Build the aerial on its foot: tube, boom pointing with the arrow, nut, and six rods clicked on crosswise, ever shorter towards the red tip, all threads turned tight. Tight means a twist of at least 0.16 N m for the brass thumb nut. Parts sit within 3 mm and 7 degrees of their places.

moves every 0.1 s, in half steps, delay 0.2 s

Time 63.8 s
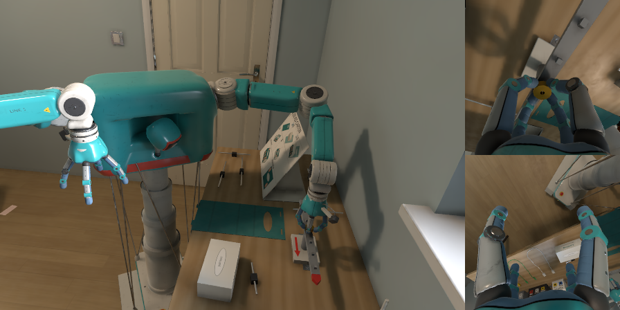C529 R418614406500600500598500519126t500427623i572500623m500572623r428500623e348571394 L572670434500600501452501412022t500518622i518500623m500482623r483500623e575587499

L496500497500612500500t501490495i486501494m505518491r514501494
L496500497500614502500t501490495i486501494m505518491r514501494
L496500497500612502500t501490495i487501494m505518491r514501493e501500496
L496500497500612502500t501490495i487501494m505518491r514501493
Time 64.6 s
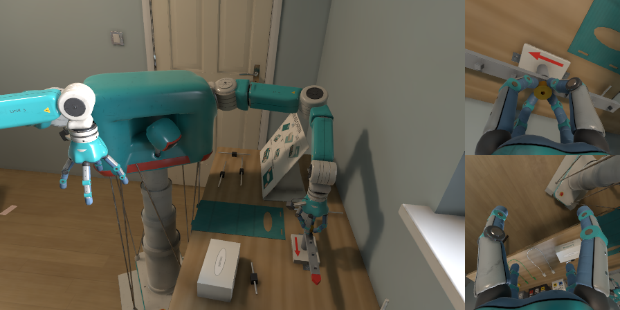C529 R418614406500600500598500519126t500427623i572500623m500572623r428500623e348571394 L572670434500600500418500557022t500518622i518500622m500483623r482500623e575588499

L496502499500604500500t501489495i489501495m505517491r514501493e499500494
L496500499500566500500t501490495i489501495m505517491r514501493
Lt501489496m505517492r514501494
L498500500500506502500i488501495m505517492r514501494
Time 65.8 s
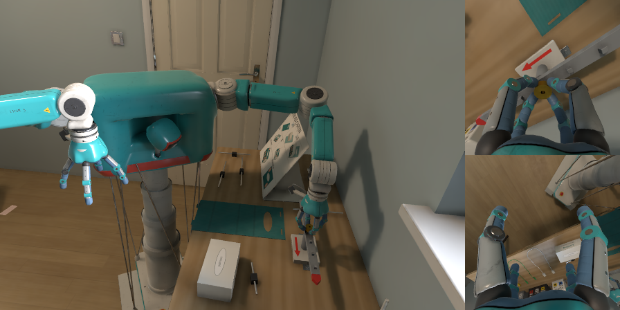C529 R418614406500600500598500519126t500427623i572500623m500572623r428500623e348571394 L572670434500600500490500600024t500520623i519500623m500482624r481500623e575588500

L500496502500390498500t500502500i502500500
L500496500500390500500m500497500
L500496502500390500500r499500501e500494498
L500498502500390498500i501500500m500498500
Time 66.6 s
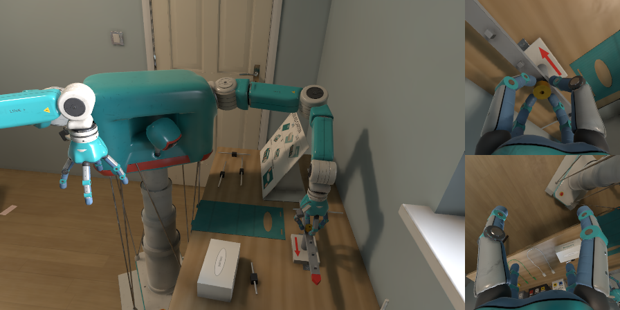C529 R418614406500600500598500519126t500427623i572500623m500572623r428500623e348571394 L572670434500600501401500489033t500523623i523500623m500477623r477500623e575587499

L500496502500390498500
L498496500500390500500
L499500504500390500500
L500498502500390498500
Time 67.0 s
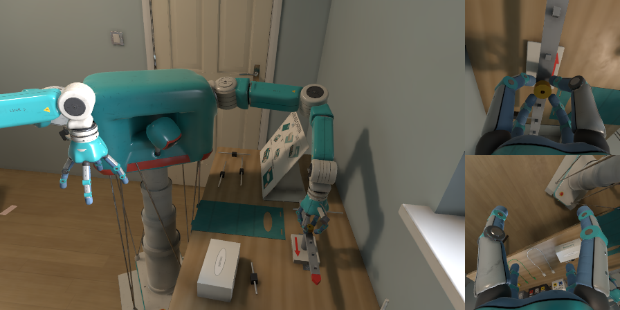C529 R418614406500600500598500519126t500427623i572500623m500572623r428500623e348570394 L572670434500600500442500419033t500523623i523500623m500477623r477500623e575586499

Re500500502 L500496502500390498500e499492496
L500496500500390500500
L500496502500390500500
L500496502500390500500
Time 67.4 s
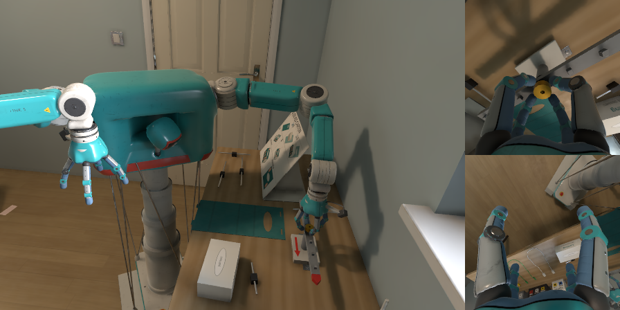C529 R418615406500600500598500519126t500427623i572500623m500572623r428500623e348571394 L572670434500600500521500402033t500523623i523500623m500477623r477500623e575586499

L498498502500390498500
L500498500500390498500
L500498500500390500500e498492498
L500498502500388500500
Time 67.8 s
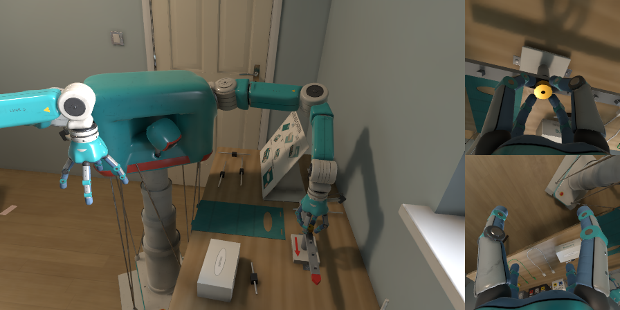C529 R418614406500600500598500519126t500427623i572500623m500572623r428500623e348570394 L572670434500600500587500450033t500523623i523500623m500477623r477500623e575585499

L498498502500390500500
L498498502500390500500
L500496502500390500500
L500496500500390498500
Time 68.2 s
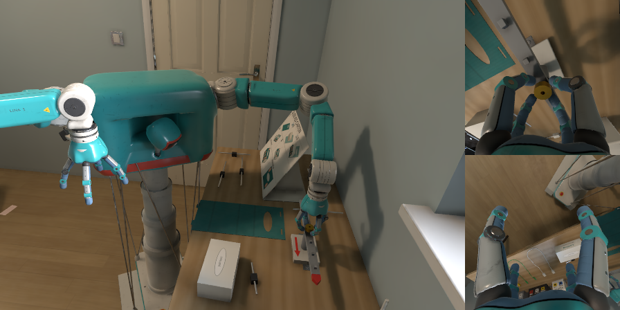C529 R418615406500600500598500519126t500427623i572500623m500572623r428500623e348570394 L572670434500600500595500531033t500523623i523500623m500477623r477500623e575584499

L500496500502396498500e497494493
L500498502500436500500
L500498502500478500500
hold
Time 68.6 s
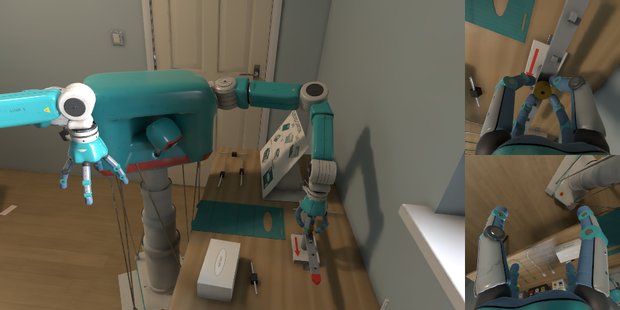C529 R418615406500600500598500519126t500427623i572500623m500572623r428500623e348570394 L572670434500600500543500590033t500523623i523500623m500477623r477500623e574584498

hold
L498496500500510500500t500496500i497500500m500504500r504500500
L500498502500526500500t500495500i496500500m500505500r505500500
L500498502500560502500t500495500m500505500r505500500
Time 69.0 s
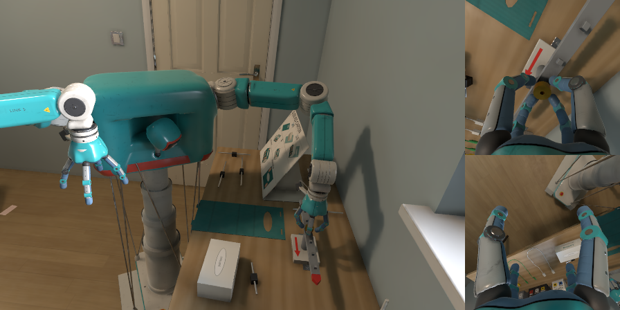C529 R418614406500600500598500519126t500427623i572500623m500572623r428500623e348570394 L572670434500600500533500594033t500523623i523500623m500477623r477500623e574583498

L500496502498592502500t500495500i496500500m500505500r505500500
L500498502498606500500t500501500i496500501m500500499r501500500
L498498502500608500500t500501500i496500501m500499500e500502500
L498498502500610500500t500498499i499500499m500503499r503500499
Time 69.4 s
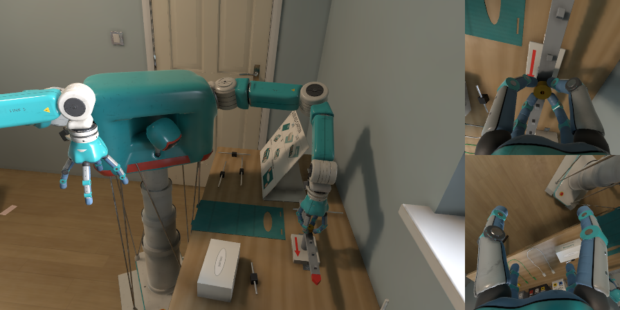C529 R418614406500600500598500519126t500427623i572500623m500572623r428500623e348570394 L572670434500600500570500572025t500518623i519500623m500481624r481500624e575584499

L500498500500610500500t500493497i494500496m500509497r509500496
L500498500500610500500t500490496i489500494m500513495r514500494
L500498502500610502500e499500496
L498496502500608502500r512500495
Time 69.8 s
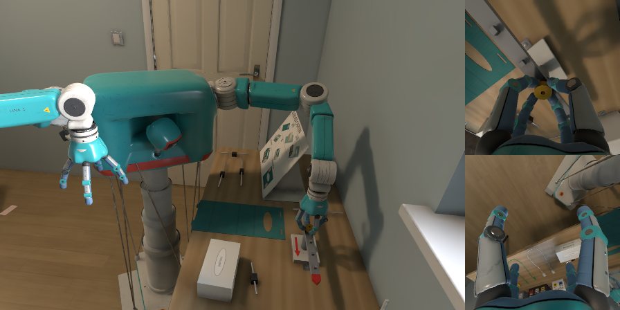C529 R418614406500600500598500519126t500427623i572500623m500572623r428500623e348570394 L572670434500600500600500497024t500518623i518500623m500481623r481500624e575585499

L498496502500608500500i490500496
L498496502498610500500
L498496502498610502500
L498496502500610502500
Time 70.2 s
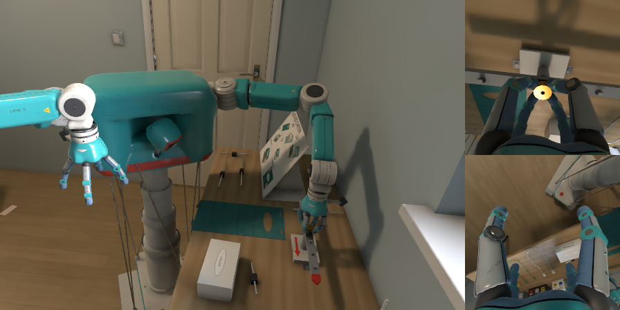C529 R418615406500600500598500519126t500427623i572500623m500572623r428500623e348570394 L572670434500600500565500424022t500518623i517500623m500482623r482500623e575585499

L498496502500610500500t500490496i488500494m500513494r514500494
L498496502500610500500t500489495i487500494m501515493r515500493e498498498
L498496502500610500500t500489495i486500493r516500493
L498496502500610500500
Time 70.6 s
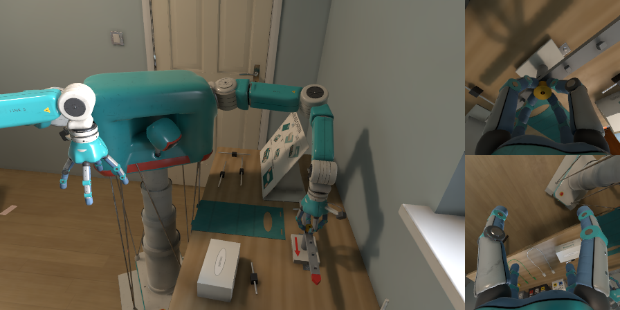C529 R418614406500600500598500519126t500427623i572500623m500572623r428500623e348570394 L572670434500600500488500401022t500518623i518500623m500482623r482500623e575587499

L498496502500610502500t500490496i488500495m501513494r513500494
L500496502500608502500t500489495i487500494m501515493r515500493
L498498502500608500500i486500493m501516492r515500492
L498498502500610500500t500492496i491500496m501511495r511500495e500498500
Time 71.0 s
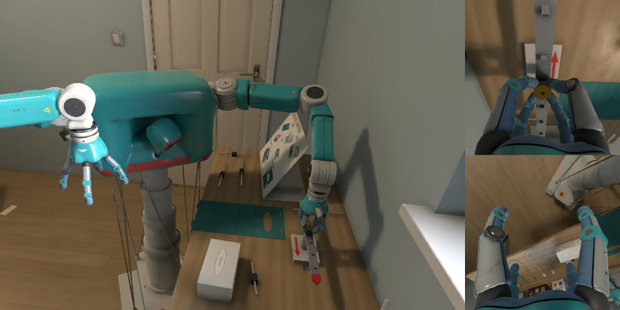C529 R418614406500600500598500519126t500427623i572500623m500572623r428500623e348570394 L572670434500600500418500442022t500517623i517500623m500482623r482500623e575587499

L500496502500610502500m501511495
L500496502500610502500t500491496i489500495m501513494r513500494
L500498502500610500500t500492496i491500496m501511495r511500495
L500498502500610500500m502511495
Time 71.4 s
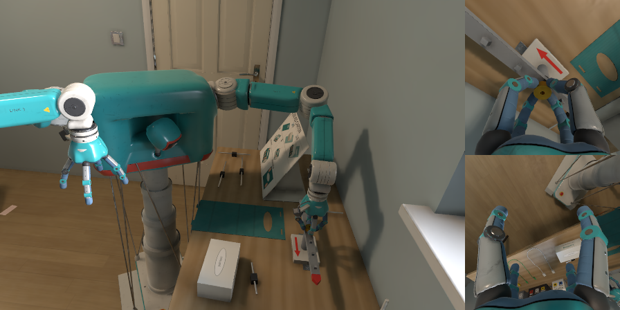C529 R418614406500600500598500519126t500427623i572500623m500572623r428500623e348570394 L572670434500600500402500521022t500518623i517500623m500482623r482500623e575587499

L500496502500610502500m502511495
L500498502500608502500m502511495e500496500
L500498502498602500500m502511495
L500496502498564500500m502511495
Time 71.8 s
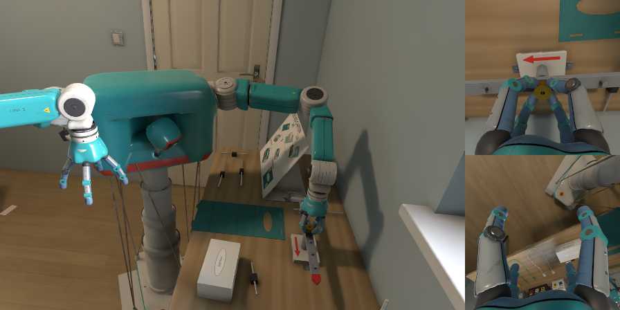C529 R418615406500600500598500519126t500427623i572500623m500572623r428500623e348570394 L572670434500600500450500586022t500518623i517500623m500482623r482500623e575588500

L500496502500522500500m502511495
Lm502512495
Lm502512495
L500498502500498500500t500494497i493500497m502509496r509500496
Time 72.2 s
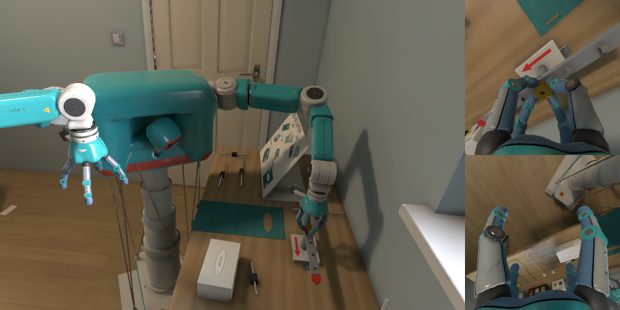C529 R418615406500600500598500519126t500427623i572500623m500572623r428500623e348570394 L572670434500600500496500600022t500518623i518500623m500482623r482500623e575588500

L500498502500494500500t500498499i498500499m501503499r503500499
L500496502500482500500t500501500i501500500m500499500r499500500
L500496502500446500500t500502500i502500500m500498500r498500500
L500498502500410500500t500503500i503500500m500497500r497500500
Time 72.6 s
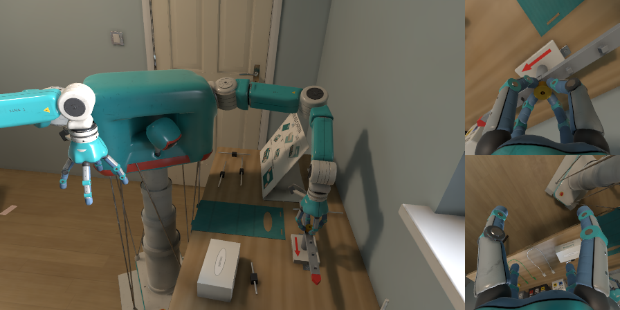C529 R418614406500600500598500519126t500427623i572500623m500572623r428500623e348570394 L572670434500600500495500600023t500518623i518500623m500482623r482500624e575588500

L498498502500394500500t500504500i504500500m500496500r496500500
L498498502500390500500t500503500i503500500
L500496502500390498500r497500500e500494498
L500496500500390498500r499500500
